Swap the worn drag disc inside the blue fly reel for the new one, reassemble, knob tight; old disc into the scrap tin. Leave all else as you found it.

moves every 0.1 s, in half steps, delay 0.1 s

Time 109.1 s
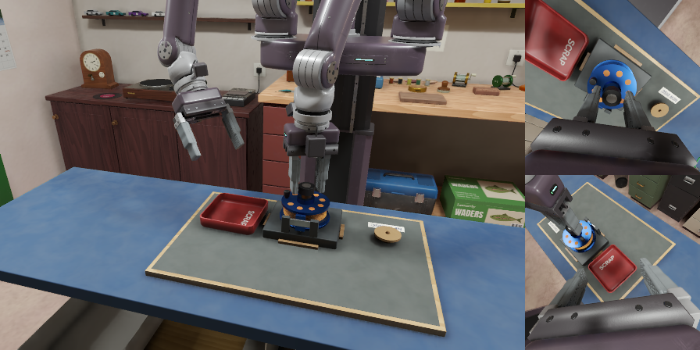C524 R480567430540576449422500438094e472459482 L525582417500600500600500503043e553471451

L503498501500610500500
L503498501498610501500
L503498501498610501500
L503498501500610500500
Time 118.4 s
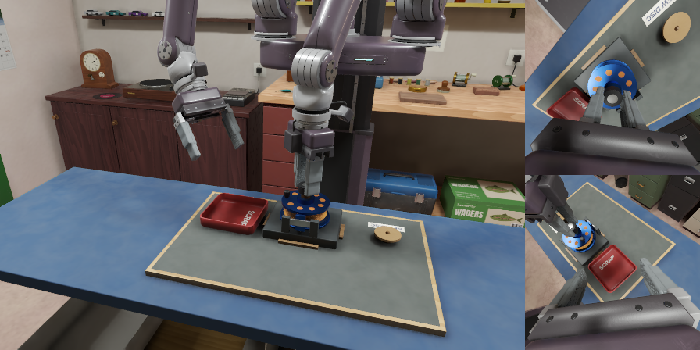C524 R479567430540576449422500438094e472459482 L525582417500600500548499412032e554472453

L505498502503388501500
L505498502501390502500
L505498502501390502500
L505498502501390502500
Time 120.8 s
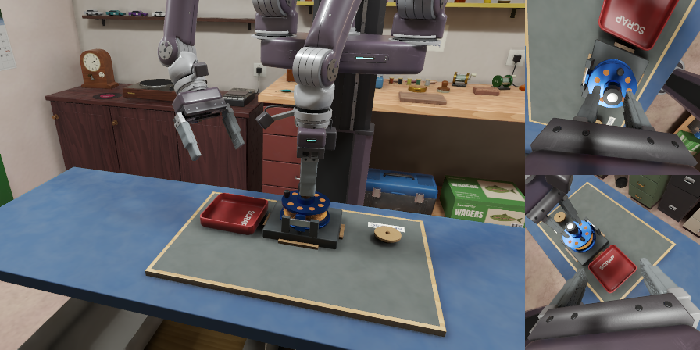C524 R480567430540576449422500438094e472460482 L525581417500600500531500595043e553471452

L503500501500610500500
L503498501500610500500
L503498501500610500500
L503498501500610500500
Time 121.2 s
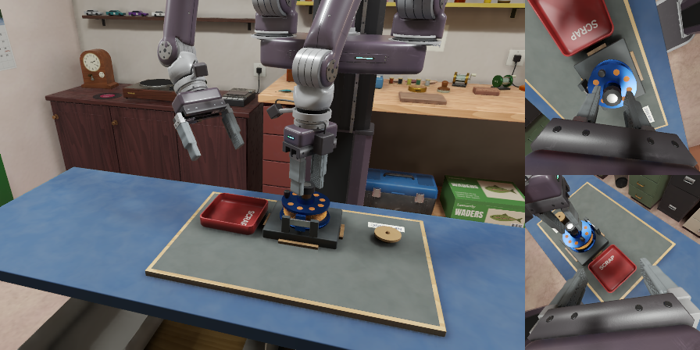C524 R480567430540576449422500438094e472460482 L525581417500600500586500552043e553471452

L503498503501610502500
L503498501501612502500
L503498501498612501500
L503498501498610501500
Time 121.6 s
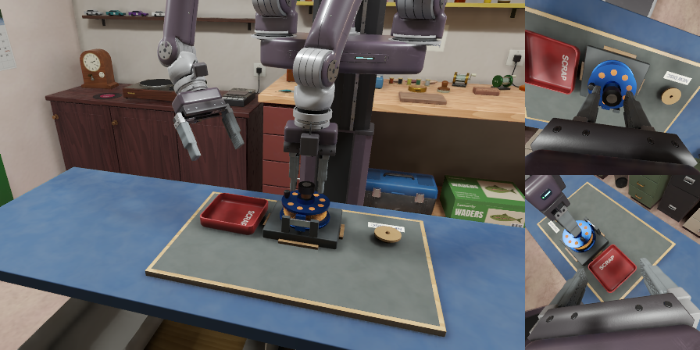C524 R479567430540576449422500438094e472460482 L525581417500600500596500472043e554471452

L501498502500610500500
L503498501500610500500
L503498501498610501500
L503498501498610501500
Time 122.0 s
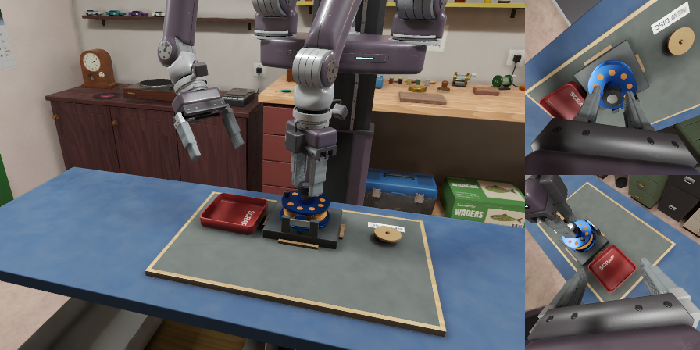C524 R479567430540576449422500438094e472460482 L525581417500600500545500411043e554472452

L503498501500610500500
L503498501500612500500
L503498501500610500500
L503498503498610501500
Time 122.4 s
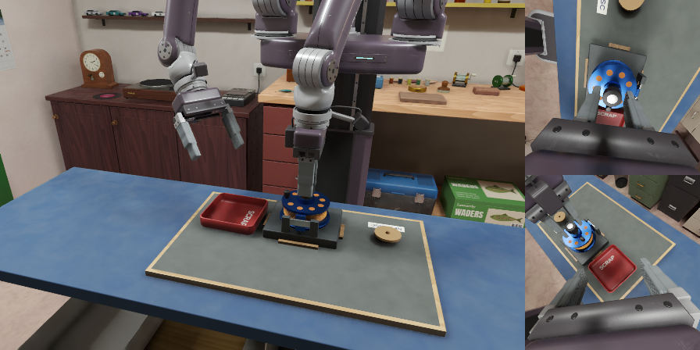C524 R480567430540576449422500438094e472460482 L525581417500600500465500406043e554472452

L503498503498610501500
L503498501500612500500
L503498501500610500500
L503498501500610500500
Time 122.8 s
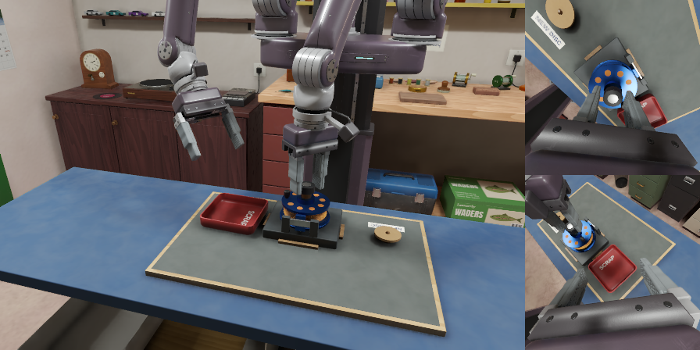C524 R480567430540576449422500438094e472460482 L525581417500600500404500472043e554472452

L503498501498610501500
L503498501499602503500
L503498503501564502500
L503498501500524500500
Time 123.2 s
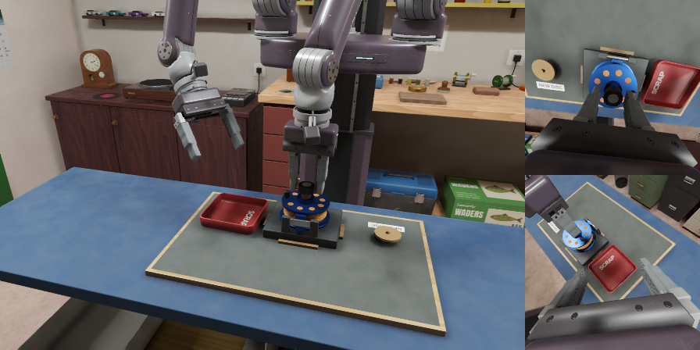C524 R479567430540576449422500438094e472460482 L525581417500600500407500536043e554472453

hold
L501498502500500500481
hold
hold
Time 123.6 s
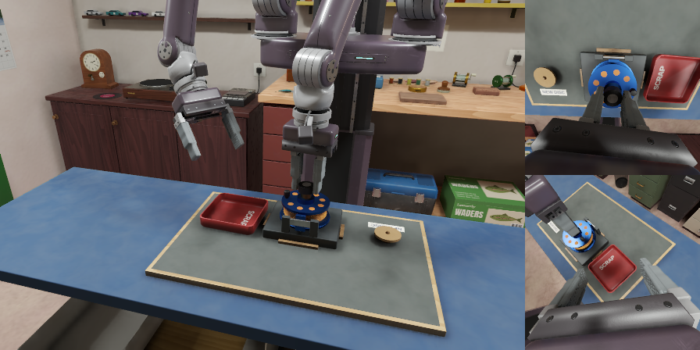C524 R479567430540576449422500438094e472460482 L525581417500600500409500541032e554472453

hold
L504498500500492500500
L504498500500454500490
L504498500500414500500
L504498500500392500500
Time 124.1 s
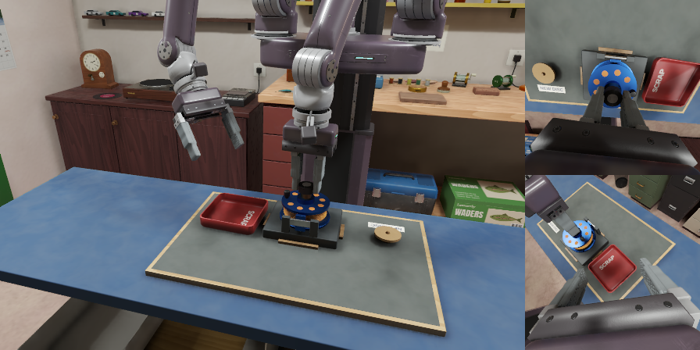C524 R479567430540576449422500438094e472459482 L525581417500600500404500527031e554472453

L504498500500390500500
L504498500500390500500
L504498500500388500500
L504498500500388500500
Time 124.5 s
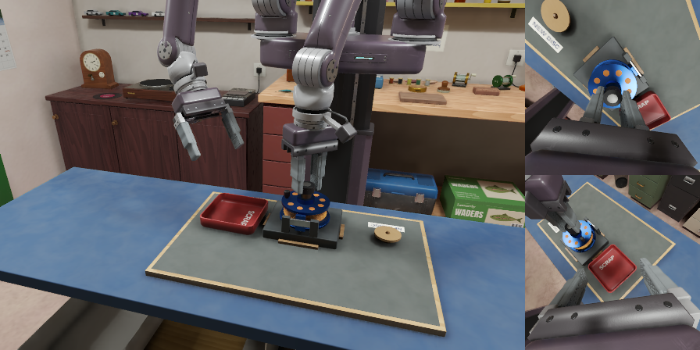C524 R479567430540576449422500438094e472459482 L525581417500600500413500450031e554472453

L504498500502388499500
L505498502502390499500
L505498502502390499500
L505498502502388499500
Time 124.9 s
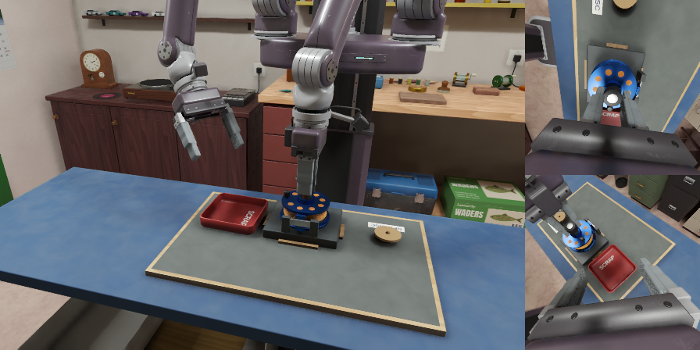C524 R479567430540576449422500438094e472459482 L525581417500600500478500402031e554472453

L505498502502388499500
L505498502503390501500
L505498502503390501500
L505498502503388501500
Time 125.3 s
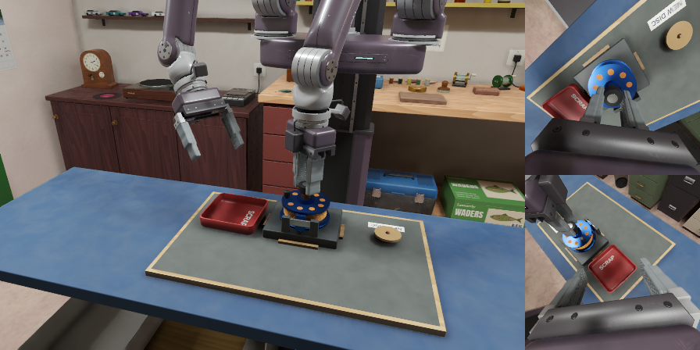C524 R479567430540576449422500438094e472459482 L525581417500600499556499417031e554472453

L505498502501388502500
L505498502501390502500
L503498503501390502500
L503498503501388502500
